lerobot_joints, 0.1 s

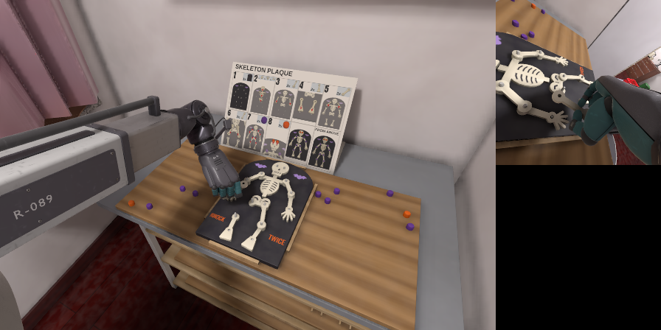R joints -21 75 123 -30 -93 123, 592 104 828, 1 3 -100, -15 -99 -3, 0, tips 18 37 104, 19 59 104, 7 33 75, -8 29 67, -17 31 59. Torso joints 691. Base. Camera 296 -323 1382, 49 57 -66, 72 -69 -6
{"j1.pos": -21.2, "j2.pos": 74.7, "j3.pos": 123.3, "j4.pos": -30.4, "j5.pos": -93.3, "j6.pos": 123.1, "grip.pos": 0, "thumb_x.pos": 17.6, "thumb_y.pos": 37.0, "thumb_z.pos": 103.8, "index_x.pos": 18.8, "index_y.pos": 59.3, "index_z.pos": 103.7, "middle_x.pos": 6.9, "middle_y.pos": 32.9, "middle_z.pos": 74.6, "ring_x.pos": -7.9, "ring_y.pos": 29.1, "ring_z.pos": 67.4, "little_x.pos": -16.6, "little_y.pos": 31.0, "little_z.pos": 59.5, "t1.pos": 690.9, "forward.pos": 0.0, "left.pos": 0.0, "turn_left.pos": 0.0}

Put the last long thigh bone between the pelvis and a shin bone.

{"j1.pos": -18.4, "j2.pos": 73.3, "j3.pos": 93.1, "j4.pos": -33.4, "j5.pos": -86.7, "j6.pos": 116.1, "grip.pos": 0, "thumb_x.pos": 18.0, "thumb_y.pos": 40.1, "thumb_z.pos": 102.4, "index_x.pos": 19.7, "index_y.pos": 57.3, "index_z.pos": 102.4, "middle_x.pos": 6.8, "middle_y.pos": 32.8, "middle_z.pos": 74.8, "ring_x.pos": -8.3, "ring_y.pos": 29.3, "ring_z.pos": 66.2, "little_x.pos": -15.9, "little_y.pos": 31.1, "little_z.pos": 60.3, "t1.pos": 690.9, "forward.pos": 0.0, "left.pos": 0.0, "turn_left.pos": 0.0}
